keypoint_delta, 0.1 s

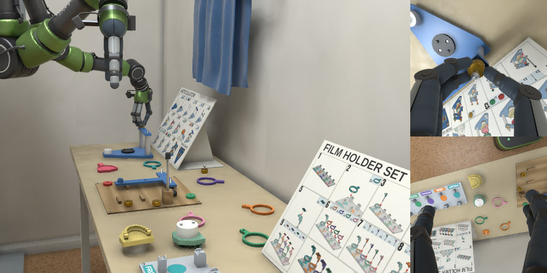R -195 89 966, -1 100 0, -21 -1 98, 126, tips 0 -75 146, 12 74 147, -12 74 147. L -260 360 1868, -4 100 -5, 50 6 87, 16, tips 0 15 143, 12 -18 146, -12 -17 146. Base. Camera 481, 1 22 98, 100 -3 0

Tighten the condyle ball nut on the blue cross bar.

R500500500t500500500i500500500m500500500 L499501499496498490509501517t500485494i500515495m500513495 B500500500
